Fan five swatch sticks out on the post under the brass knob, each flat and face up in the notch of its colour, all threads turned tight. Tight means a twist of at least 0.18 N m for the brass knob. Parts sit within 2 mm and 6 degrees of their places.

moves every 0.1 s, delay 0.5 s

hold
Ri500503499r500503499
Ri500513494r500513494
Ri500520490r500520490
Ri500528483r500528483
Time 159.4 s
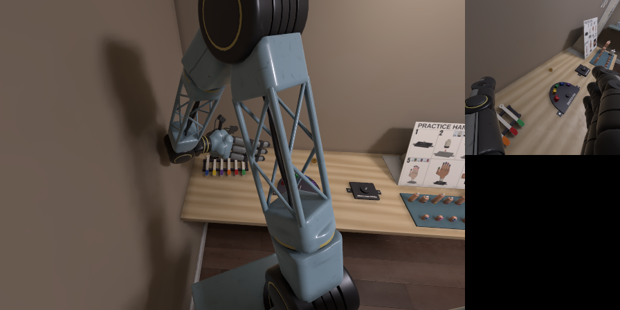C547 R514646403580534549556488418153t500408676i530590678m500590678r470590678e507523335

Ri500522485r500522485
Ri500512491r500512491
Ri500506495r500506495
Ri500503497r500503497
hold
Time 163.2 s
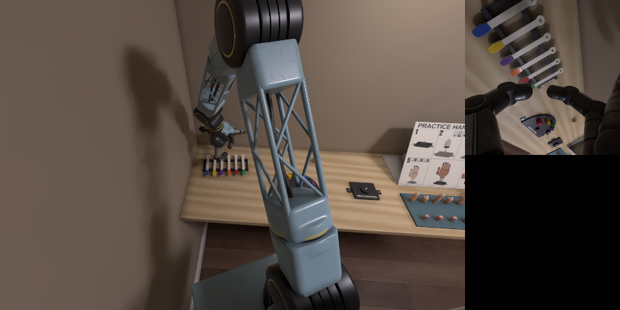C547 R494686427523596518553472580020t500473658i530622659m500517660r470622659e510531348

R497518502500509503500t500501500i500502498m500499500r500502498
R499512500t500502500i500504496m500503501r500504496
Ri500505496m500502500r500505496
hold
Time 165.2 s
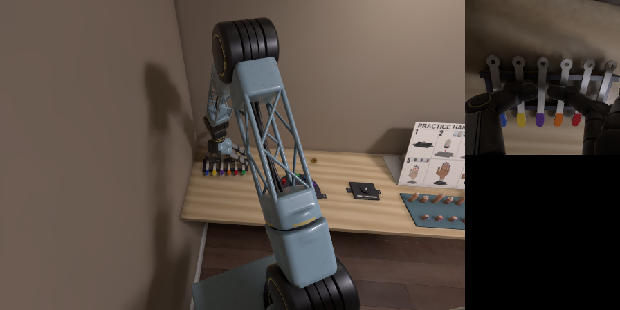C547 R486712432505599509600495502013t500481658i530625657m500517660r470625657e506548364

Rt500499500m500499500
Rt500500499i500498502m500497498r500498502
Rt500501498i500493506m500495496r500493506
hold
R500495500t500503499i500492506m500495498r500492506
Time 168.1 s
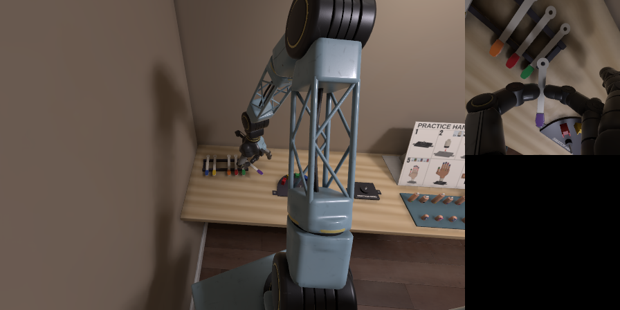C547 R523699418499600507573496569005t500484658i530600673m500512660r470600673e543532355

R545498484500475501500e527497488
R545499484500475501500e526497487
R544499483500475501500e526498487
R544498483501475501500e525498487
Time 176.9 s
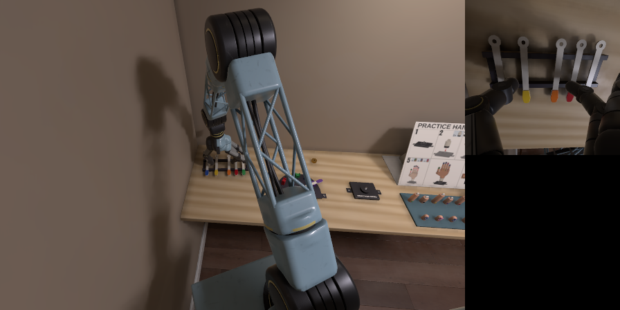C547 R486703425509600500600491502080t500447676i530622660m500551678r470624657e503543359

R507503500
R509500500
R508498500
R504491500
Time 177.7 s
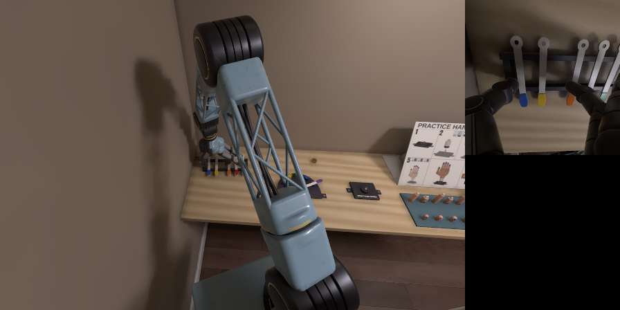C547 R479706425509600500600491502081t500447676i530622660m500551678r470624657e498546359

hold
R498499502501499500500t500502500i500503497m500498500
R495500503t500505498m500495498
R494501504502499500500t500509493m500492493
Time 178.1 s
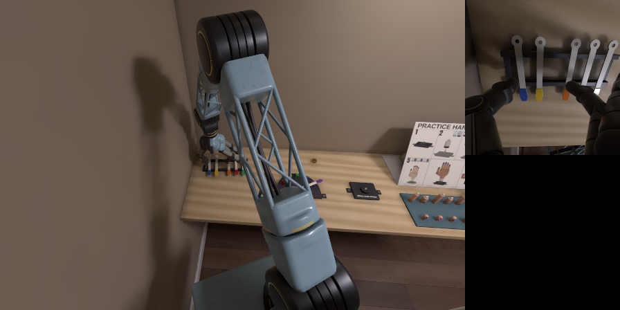C547 R480702425509600500600491502081t500447676i530622660m500551678r470624657e500543358

R495501504502499501500t500511488m500490488
R495501504502499501500t500511485m500490485
R495501504501499501500t500511488m500490489
R494502503501499501500t500508492m500490493
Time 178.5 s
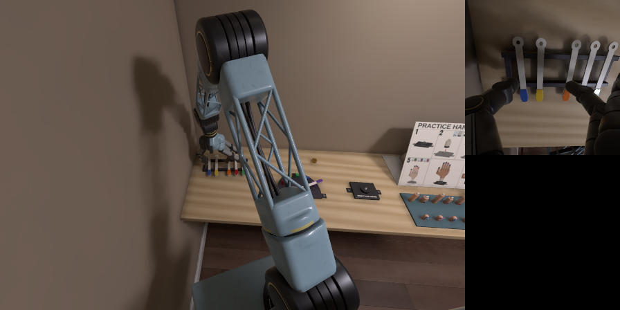C547 R479702426509600501600491503079t500448676i530621660m500550678r470624657e500543357

R495502503502499501500m500490498
R495503503502499501500t500503499m500490499
R495503504502499501500t500503501m500490500
R495503504t500505502m500495500
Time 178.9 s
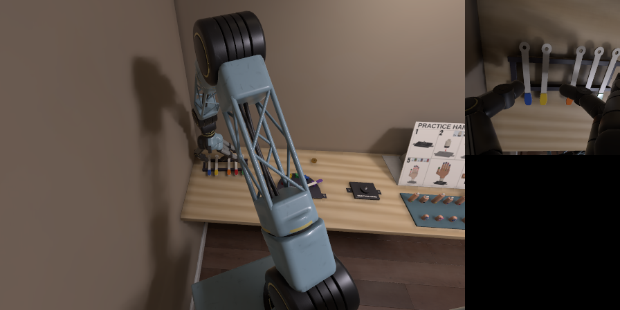C547 R477702427508600503600492504053t500461663i530621661m500536664r470624657e498544357

R495504503501499501500t500507501m500495500
R495505503501498501500t500509501m500496500
R496505504502499501500t500500499m500498499
R496504504502499501500t500504497i500501499m500490495r500496504
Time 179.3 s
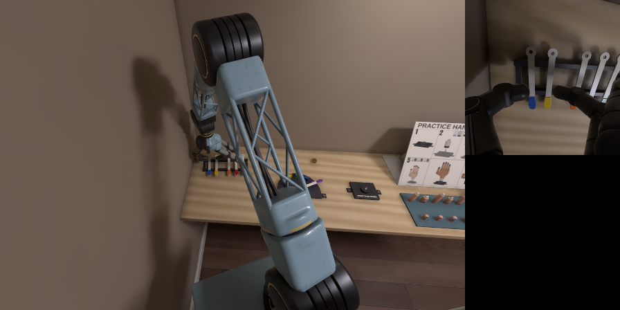C547 R475703429506600506600493505033t500468656i530621661m500525660r470624657e498544358

R497504503t500501500i500504496m500499500r500501500
R499503502501499500500t500504500
Rt500504501
Rt500502499i500504496m500497499r500500499
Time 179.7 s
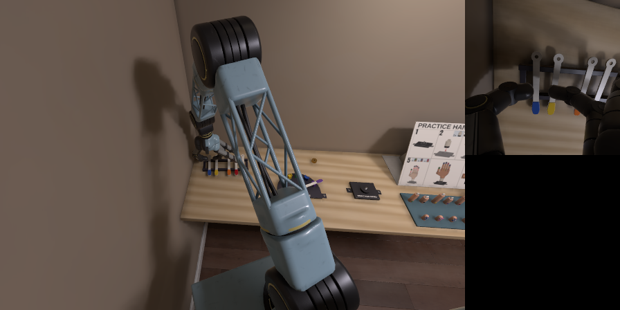C547 R472705430505600507600494507020t500475658i530621661m500518660r470624657e497546359

Rt500506497i500501499m500489495r500497502
R500501500t500502500i500505496m500501500r500502498
R498504500i500503497m500504502r500503497
R496507500500501500500i500505496r500506494
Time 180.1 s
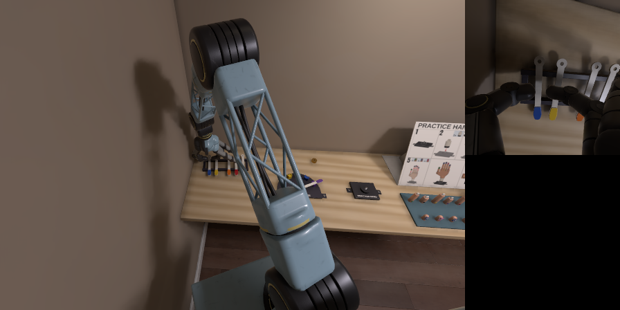C547 R471707432505599509600495508016t500478658i530620661m500516660r470624658e496547359

R497508500t500500501i500505496r500503497
R499507500i500505496e501504505
R500506500r500503497
R500505500r500506494
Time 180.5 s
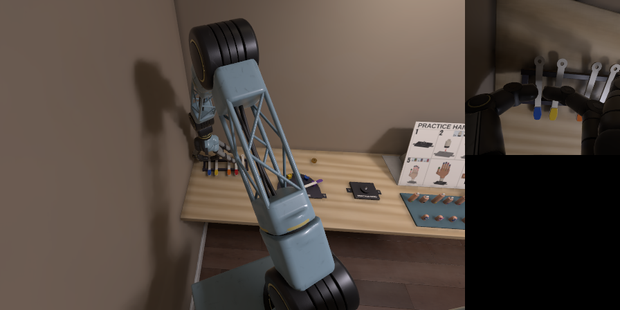C547 R471707432504599509600495508010t500481657i530620661m500514659r470620661e495548360

R500503500i500501499
Ri500502498r500507494
Rt500502500i500502498m500498500
Rt500505500m500495500
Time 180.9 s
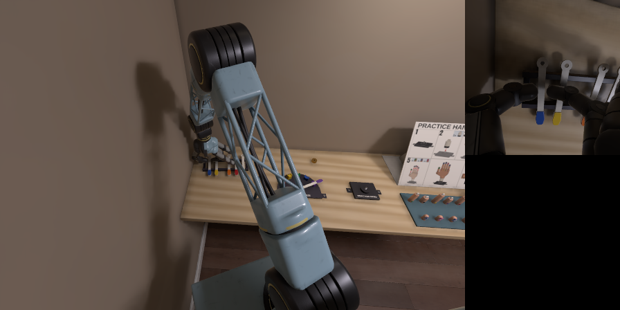C547 R470711432505599509600495507013t500481658i530624658m500516660r470618663e495550361

hold
Rt500504500m500495500
Rt500504500m500495500
Rt500500499i500502498m500497498
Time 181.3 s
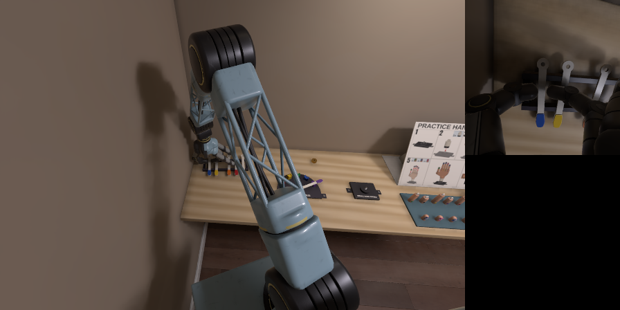C547 R470712432505599509600495507012t500481658i530623659m500516660r470621661e495550362

Rt500502498i500498501m500495496r500497503
Ri500494505r500493506
R500499500t500504498i500493505m500494497r500491508
R500494500i500496503r500492507
R500488500i500498502r500493505
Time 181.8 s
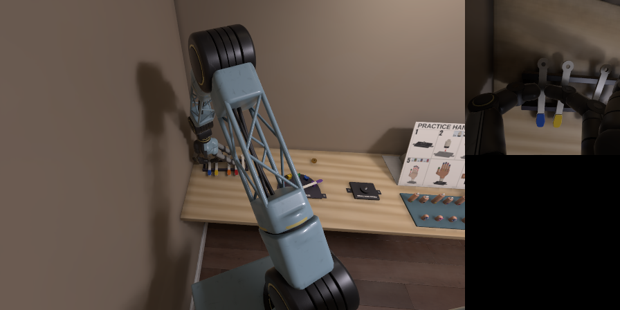C547 R470712432505599509600495507005t500485658i530622659m500513661r470624658e495550362

R500485500
R500487500i500501499r500496502
R500493500r500495503
Ri500498501r500494504
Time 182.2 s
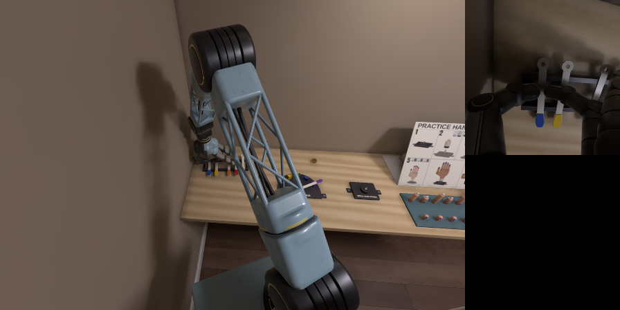C547 R470711432505599509600495507005t500484658i530612667m500512660r470617664e495550361

Ri500496502r500493504
hold
R500498500i500495503r500497501
R501492500500499500500i500495503r500497501
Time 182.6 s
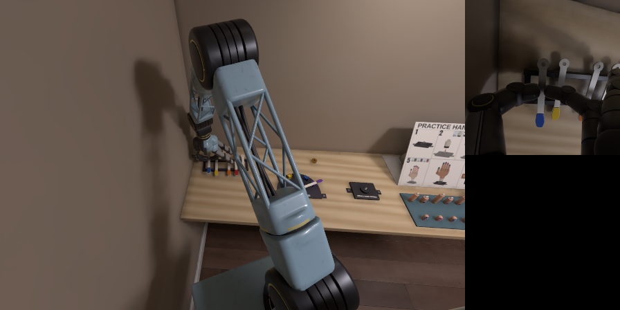C547 R470706432505599509600495507005t500484658i530611668m500512660r470610668e496547359

R505485499500497500500
R520486494499488500500
R537492489497478500500
R547496486497471500500i500498501
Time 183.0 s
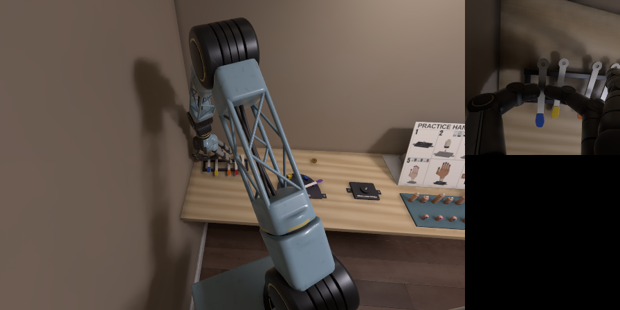C547 R470706432505599509600495507005t500484658i530607670m500512660r470603672e496547359

R549498486497469500500
R548499485497470500500
R548499486497470500500e552492502
R548499486498471500500e552493500
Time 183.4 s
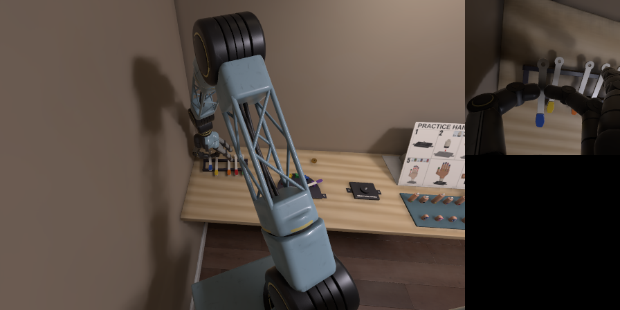C547 R474701431504599509599494515005t500484658i530603673m500512660r470600673e500543357

R547499486498472500500
R545499486498472500500
R544499487498472501500
R544499488498473501500
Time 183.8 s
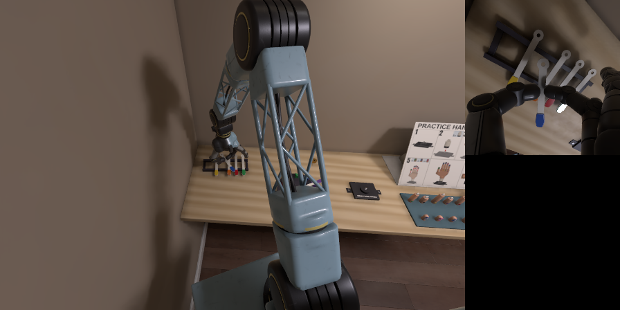C547 R494700425501600507583495556005t500484658i530601673m500512660r470600673e520537358

R544499488498473501500
R543499487499474501500
R542500487499474501500
R542500488499474501500e548504487
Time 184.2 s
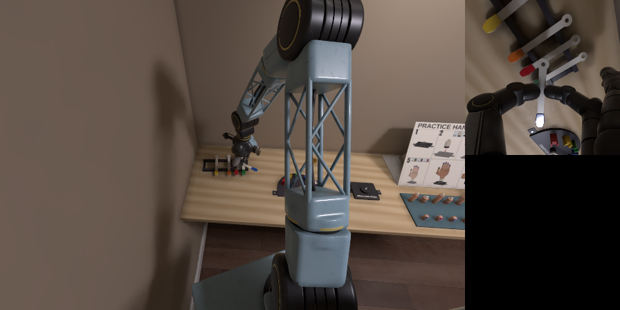C547 R516700419499600505547496588005t500484658i530601673m500512660r470600673e546534357

R542500488499474501500
R543499488500474502500
R542499488500474502500
R542499488500474502500
